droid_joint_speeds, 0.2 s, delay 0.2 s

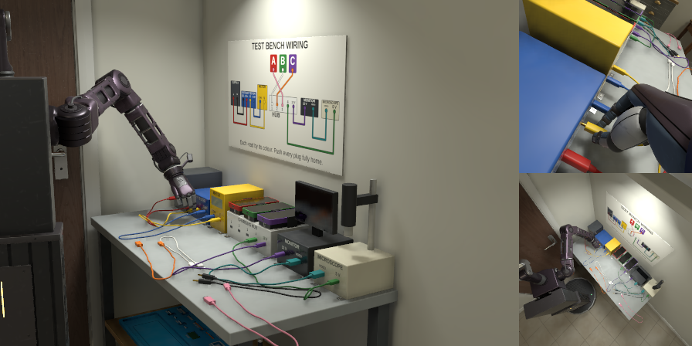R joints 111 18 142 98 -6 25 -35, 315 -507 46, 21 -26 -94, -96 -24 -14, 1, tips 12 28 105, 14 45 106, 6 38 53, -8 36 47, -18 35 42. Torso joints 643. Base. Camera -1545 -241 523, 95 -25 -19, -25 -97 0

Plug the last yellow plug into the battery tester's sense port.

[-0.01, 0.02, 0.00, -0.06, 0.01, 0.07, 0.00, 1.00, 0.000, 0.000, 0.000, 0.000, 0.000, 0.000, 0.000, 0.000, 0.000, 0.000, 0.000, 0.000, 0.000, 0.000, 0.000, 0.000, 0.000, 0.000, 0.00]
